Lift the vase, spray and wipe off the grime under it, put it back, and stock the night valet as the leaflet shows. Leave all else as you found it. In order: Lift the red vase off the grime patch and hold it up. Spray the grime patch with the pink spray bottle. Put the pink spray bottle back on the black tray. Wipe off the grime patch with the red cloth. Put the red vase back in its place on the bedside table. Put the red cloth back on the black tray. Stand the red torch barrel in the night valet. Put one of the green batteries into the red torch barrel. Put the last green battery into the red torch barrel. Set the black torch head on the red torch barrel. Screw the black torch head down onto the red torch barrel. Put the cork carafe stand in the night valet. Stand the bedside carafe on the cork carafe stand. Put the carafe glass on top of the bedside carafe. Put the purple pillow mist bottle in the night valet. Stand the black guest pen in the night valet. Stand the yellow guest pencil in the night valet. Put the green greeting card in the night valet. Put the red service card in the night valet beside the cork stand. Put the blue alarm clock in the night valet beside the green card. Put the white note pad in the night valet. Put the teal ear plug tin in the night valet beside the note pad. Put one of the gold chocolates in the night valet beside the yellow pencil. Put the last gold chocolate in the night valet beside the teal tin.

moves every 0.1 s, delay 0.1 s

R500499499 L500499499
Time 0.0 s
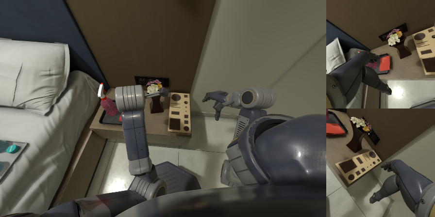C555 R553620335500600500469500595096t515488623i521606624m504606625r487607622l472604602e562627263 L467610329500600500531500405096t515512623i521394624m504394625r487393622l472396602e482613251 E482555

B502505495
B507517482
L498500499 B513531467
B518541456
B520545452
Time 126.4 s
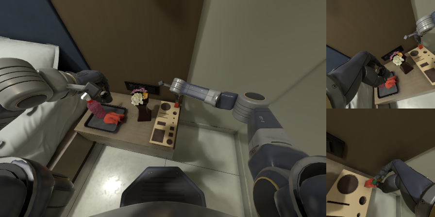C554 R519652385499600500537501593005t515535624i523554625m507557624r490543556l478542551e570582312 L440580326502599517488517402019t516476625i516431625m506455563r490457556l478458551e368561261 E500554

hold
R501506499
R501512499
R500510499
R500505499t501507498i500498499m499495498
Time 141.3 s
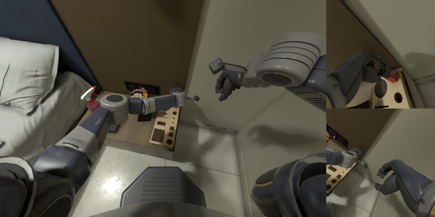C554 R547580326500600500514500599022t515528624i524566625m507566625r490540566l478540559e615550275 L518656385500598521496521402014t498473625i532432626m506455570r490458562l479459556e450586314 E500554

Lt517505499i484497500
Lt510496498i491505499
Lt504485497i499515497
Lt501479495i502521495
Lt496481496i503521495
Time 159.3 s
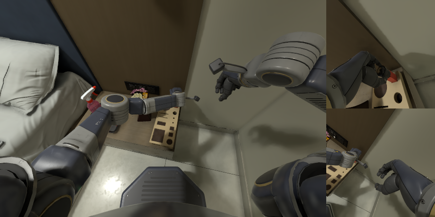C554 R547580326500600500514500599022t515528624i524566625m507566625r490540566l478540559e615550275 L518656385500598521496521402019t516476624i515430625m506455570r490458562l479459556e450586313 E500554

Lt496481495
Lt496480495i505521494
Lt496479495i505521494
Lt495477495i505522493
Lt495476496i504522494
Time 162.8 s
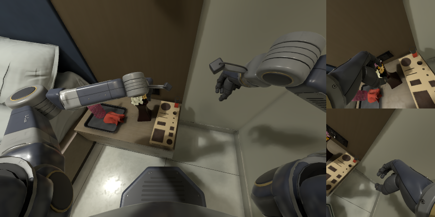C554 R547580326500600500514500599022t515528624i524566625m507566625r490540566l478540559e615550275 L475609352500599510497510401023t515479625i515427626m506456574r491460566l479461559e399569306 E500554

L465471474496499500500e471486476
L466470474497500500500e471487473
L466470474497500500500e474487471
L466470474497500500500
L466470474497500500500
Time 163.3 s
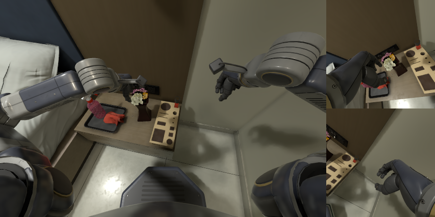C554 R547580326500600500514500599022t515528624i524566625m507566625r490540566l478540559e615551275 L456593338500600505498505400023t515479625i515427626m506456574r491460566l479461559e382562292 E500554

L466471474496500500500
L466471475496500500500
L476479482
L491491492
hold
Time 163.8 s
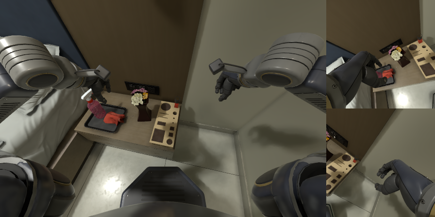C554 R547580326500600500514500599022t515528624i524566625m507566625r490540566l478540559e615551275 L440580326500600501498501400023t515479625i515427626m506456574r491460566l479461559e372559274 E500554

hold
hold
hold
B500501501
B500507508
B500516519
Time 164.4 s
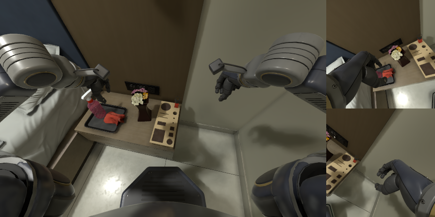C554 R547580326500600500514500599022t515528624i524566625m507566625r490540566l478540559e615551275 L440580326500600500498500400023t515479625i515427626m506456574r491460566l479461559e372559274 E500554

L497500499 B499525531
B498534542
R498499499 B498542552
B498549560
B497554566
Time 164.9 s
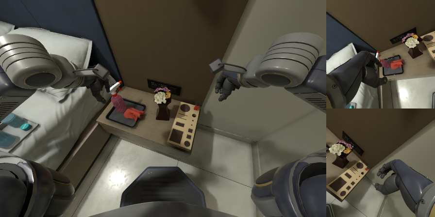C554 R547580326500600500514500599022t515528624i524566625m507566625r490540566l478540559e618551272 L440580326500600500498500400023t515479625i515427626m506456574r491460566l479461559e375559276 E500554

B496558571
B495560574
B495561575
B495560574
B496558572
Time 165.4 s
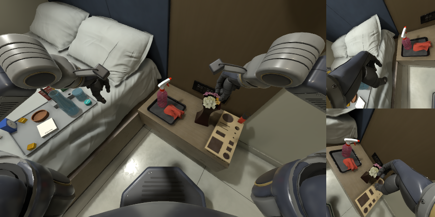C554 R547580326500600500514500599022t515528624i524566625m507566625r490540566l478540559e620551271 L440580326500600500498500400023t515479625i515427626m506456574r491460566l479461559e377559277 E500554

B496554567
B497549561
B498542553
B498535543
B499526532
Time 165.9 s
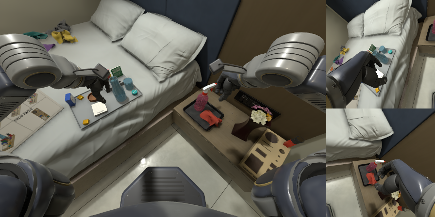C554 R547580326501600500514500599022t515528624i524566625m507566625r490540566l478540559e619551273 L441580326500600500498500400023t515479625i515427626m506456574r491460566l479461559e375559276 E500554

B500517521
B500507510
hold
hold
hold
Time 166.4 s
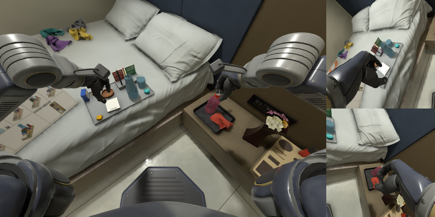C554 R547580326500600500514500599022t515528624i524566625m507566625r490540566l478540559e615551275 L440580326500600500498500400023t515479625i515427626m506456574r491460566l479461559e372559274 E500554

hold
hold
Lt500502500i500497500m500500502
Lt500511501i501487501m499500516
Lt500523501i504477501m498482539
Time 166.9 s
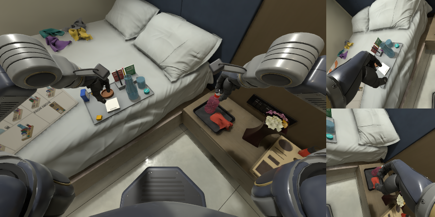C554 R547580326500600500514500599022t515528624i524566625m507566625r490540566l478540559e615551275 L440580326500600500498500400024t515480625i515425626m506457575r491460566l479461559e372559274 E500554

Lt500529499i505474499m499449547
Lt500523497i506483498m501444534
Li505490497m502458513
Lm501478501
hold
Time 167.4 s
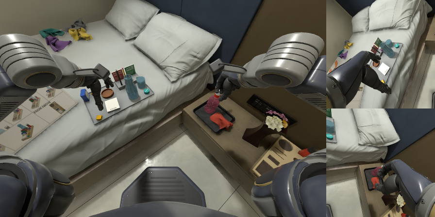C554 R547580326500600500514500599022t515528624i524566625m507566625r490540566l478540559e615551275 L440580326500600500498500400096t515511623i523396625m506401626r491460566l479461559e372559274 E500554

hold
Rt500499500i500501500m500501500 L499501501t500498501i500501501m500500499
Rt500491500i500509500m500509500 L491512513500502500500t500492502i500508502m500505500
Rt500482500i500517500m500517500 L482523527500503500500
Rt500484500 L479528532500504500500m500505500
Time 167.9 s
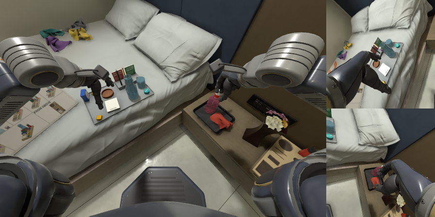C554 R547580326500600500514500599031t515524625i524570625m507570625r490540566l478540559e615551275 L437584330500600500496500400095t515508624i523399626m506397625r491460566l479461559e371562273 E500554

L479528532501504500500m500505500e500522489
L479528532501504500500t500496501m500502500r500500499e501518492
L478528533501504500500t500499499m500502500r499500500
L478528533501504500500t500495501i500501500m500503500r499500499
L478528533501504500500t500490501i500505501m500506500r500500497l500500498
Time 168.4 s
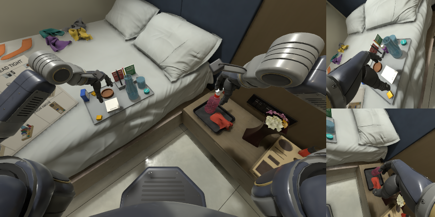C554 R547580326500600500514500599057t515510624i524583625m507583625r490540566l478540559e615551275 L426600349500600500488500401085t515502625i524403626m506402625r490460566l479461559e372574268 E500554

L479528533501504500500t500502499i500500499m501500500r500499500l500500501
L479528532500504500500r500500501l500500501e506508509
L479527533501504500500i500497499m500497500e507506512
L479527533501503500500t500503500e509508514
L479528533501503500500e510508516
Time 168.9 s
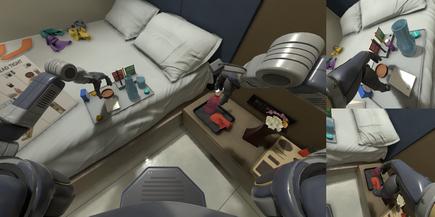C554 R547580326500600500514500599057t515510624i524583625m507583625r490540566l478540559e615551275 L414616367500600499481500402085t515503624i524403625m506403625r490460566l479461560e375580272 E500554

L480526531501504500500
L487516520
L495506508
hold
L500499500
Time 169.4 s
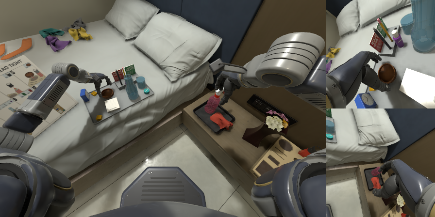C554 R547580326500600500514500599057t515510624i524583625m507583625r490540566l478540559e615551275 L407625378501600500477500403086t515504625i524403625m506403625r490460566l479461560e380583279 E500554

hold
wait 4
R502500499 L502499499
hold
hold
hold
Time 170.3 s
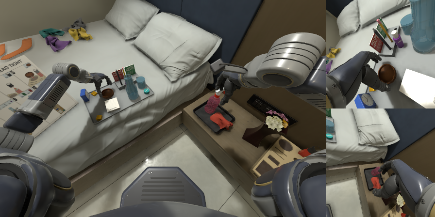C554 R548580326500600500514500599057t515510624i524583625m507583625r490540566l478540559e615551275 L407625378500600500477500403086t515504625i524403625m506403625r490460566l479461560e380583279 E500554

L500507500
L499514500500501501500
L499515499
L500513499
L500508499
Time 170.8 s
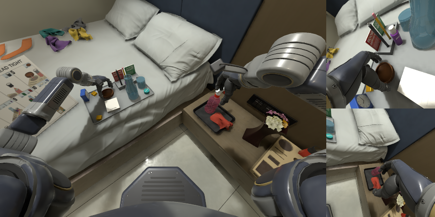C554 R548580326500600500514500599057t515510624i524583625m507583625r490540566l478540559e615551275 L407631378500600500476500403086t515504625i524403625m506403625r490460566l479461560e381585278 E500554

L500504500
hold
L500500499
Lt500497500i500504500m500504500
Li500505500m500505500
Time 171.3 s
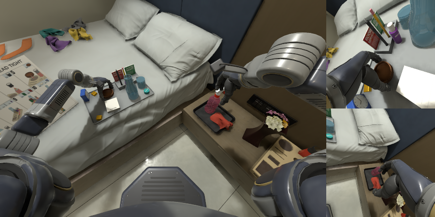C554 R548580326500600500514500599057t515510624i524583625m507583625r490540566l478540559e615551275 L407633379500600500476500403086t515504625i524403625m506403625r490460566l479461560e381587278 E500554

Lt500497500i500505500m500505500
Lt500497500i500505500m500505500
Lt500497500i500505500m500505500
Lt500497500i500505500m500505500
Lt500497500i500505500m500505500
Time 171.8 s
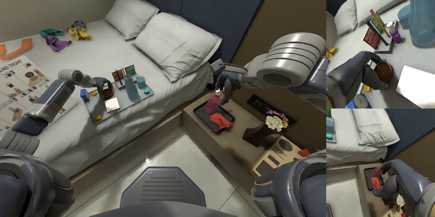C554 R548580326500600500514500599057t515510624i524583625m507583625r490540566l478540559e615551275 L407633379500600500476500403072t515498625i523411625m506411625r490460566l479461560e381587278 E500554

Li500505500m500505500
Lt500501500i500501500m501500500
Lt500493500i500502500m500502499r500500499l500500499
Lt501485500i500505500m500505499r500500497l501500497
Lt501481500i500508500m500508499
Lr500500497
Lt500482500i499510500m500510499r500500497l501500497
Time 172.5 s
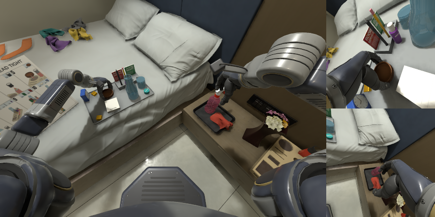C554 R548580326500600500514500599057t515510624i524583625m507583625r490540566l478540559e615551275 L407633379500600500476500403068t515496625i524414625m506413625r490460564l479461558e381587278 E500554

hold
Lr500500497
Lt501482500r500500497l500500498
R497500500 L500498500
R481502508500498500500 L500490499
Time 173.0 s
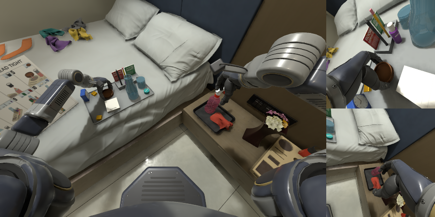C554 R547580326500600500514500599057t515510624i524583625m507583625r490540566l478540559e615551275 L407633379500600500476500403067t515497625i524415625m506414625r490460559l479461554e381587278 E500554

R464504517500497500500 L501480497r500499498l500499498e495490500
R457505521500496500500 L504472487500498500500e491488493
R456505520501496500500 L508467476500496500500e488489485
R456505519501496500500 L510466468500495500500e487489481
R456505520501496500500 L512468464500495500500r500499499l500499499
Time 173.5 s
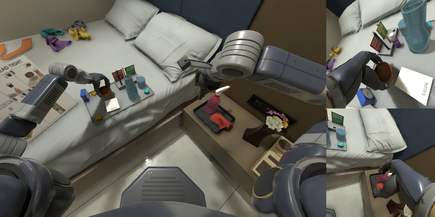C554 R527583336501600500508500600057t515510624i524583625m507583625r490540566l478540559e603546293 L409620371499600500480500402067t515497625i524415625m506414625r490460557l479460552e377582275 E500554

R457505521500496501500 L512470463500494500500
R457505521500496501500e462499527 L512470464500494499500
R457505520501496500500e461498524 L513469463499495499500t502481499r499498499l500499500
R457505520501496500500e461499521 L513469463499495500500
R457505520501496501500e461502518 L513470463499494500500
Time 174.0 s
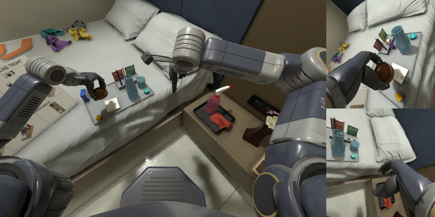C554 R503586348501600499500501600057t515510624i524583625m507583625r490540566l478540559e582545310 L416603351500600501490501400067t515496625i524415626m506414625r490458556l478459551e372578264 E500554

R457505520501496501500e462503515 L513470463499494500500
R458505520501496501500e460504513 L513469463499495500500
R458505520500496501500e461503510 L513469463499495500500
R457505521500496501500 L513469463499495499500
R457505521501496500500 L512472466500495499500e496479495
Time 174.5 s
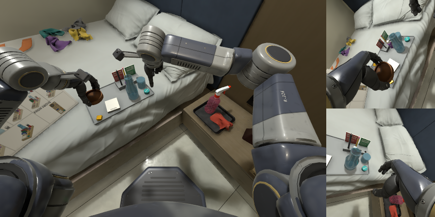C554 R478590360500600499492501600057t515510624i524583625m507583625r490540566l478540559e560546319 L423587331499600501502501400067t516496624i524415626m506414625r490457556l478458551e369569258 E500554

R457504521501496500500 L507482479e498485497
R458504520501496501500 L503493492499499500500
R458505521501496501500 L502499499
R461505520501497501500
R474503512501498501500 Lt500482500
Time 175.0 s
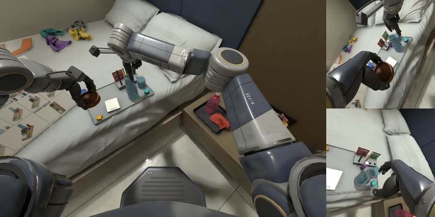C554 R454593371501600500485501599057t515510624i524583625m507583625r490540566l478540559e535549319 L425581324500600500506500400067t516496624i524415626m506414625r490457556l478458551e368563257 E500554

R490501505
R499499502
hold
hold
hold
hold
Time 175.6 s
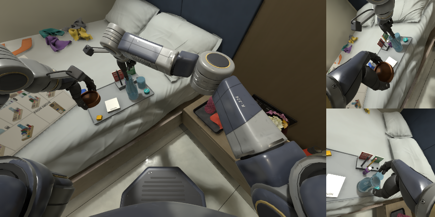C554 R449593374500600500484500599057t515510624i524583625m507583625r490540566l478540559e526550318 L425581324500600500505500400067t516497625i524415626m506415625r490457556l478458551e368563257 E500554

hold
hold
R502499499
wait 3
R500509499500499500500
R499520499e500506500
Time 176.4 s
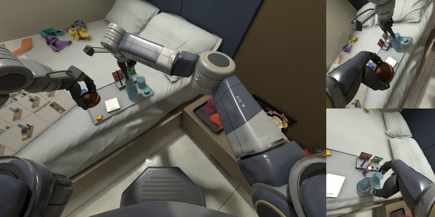C554 R449593374500600500484500599057t515510624i524583625m507583625r490540566l478540559e527550318 L425581324500600500505500400067t516497625i524415626m506415625r490457556l478458551e368563257 E500554

R500523499500499500500e499508501
R501519499
R501512499
R501506499
hold
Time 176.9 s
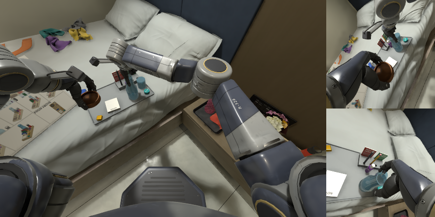C554 R449604374500600500482500598057t515510624i524583625m507583625r490540566l478540559e527555318 L425581324500600500505500400067t516497625i524415626m506415625r490457556l478458551e368563257 E500554

hold
Rt500505500i500496500m500496500
Rt500506500i500495500m500495500
Ri500495500
Rt500504500i500495500m500495500
Rt500504500i500495500m500495500
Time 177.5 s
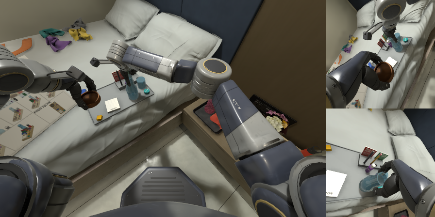C554 R449604374500600500482500598048t515515624i524578625m507578625r490540566l478540559e527555318 L425581324500600500505500400067t516497625i524415626m506415625r490457556l478458551e368563257 E500554

Rt500504500i500495500
Rt500504500i500495500m500495500
Rt500504500i500495500m500495500 Lt499481499
Rt500504500i500499500
Rt500505499i500497499m499498499
